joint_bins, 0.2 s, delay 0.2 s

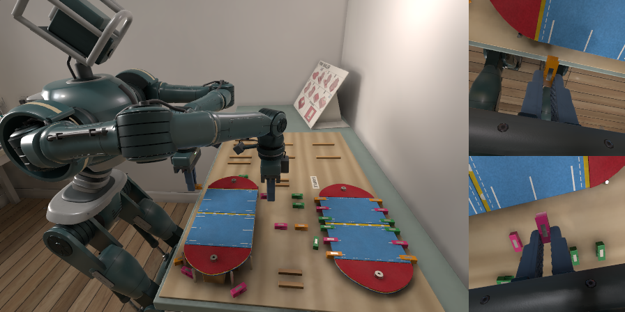R joints 103 19 -111 76 -74 77 53, 538 -89 71, 0 0 -100, 0 100 0, 11. L joints 86 6 -88 110 -92 93 -76, 305 -55 73, 0 0 -100, 0 -100 0, 11. Torso joints 329. Base. Camera 547 -679 494, -15 88 -45, 99 14 -7

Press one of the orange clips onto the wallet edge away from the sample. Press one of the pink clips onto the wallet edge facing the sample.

129 131 127 136 126 126 134 1 128 128 127 123 127 128 123 1 128 128 128 128
